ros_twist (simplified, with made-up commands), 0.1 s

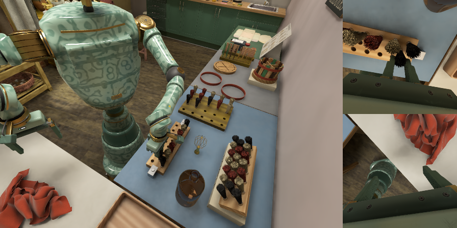R 313 -342 206, 0 0 -100, 0 -100 0, 110. L 530 32 97, 1 1 -100, 44 -90 0, 24. Base. Camera 827 -158 710, -54 44 -72, 57 82 6

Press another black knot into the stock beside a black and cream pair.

right_twist: {linear: {x: 0.000, y: 0.000, z: 0.000}, angular: {x: 0.00, y: 0.00, z: 0.00}}
right_gripper: {position: 0.110}
left_twist: {linear: {x: 0.000, y: 0.002, z: 0.010}, angular: {x: 0.00, y: 0.00, z: 0.00}}
left_gripper: {position: 0.000}
cmd_vel: {linear: {x: 0.000, y: 0.000}, angular: {z: 0.00}}
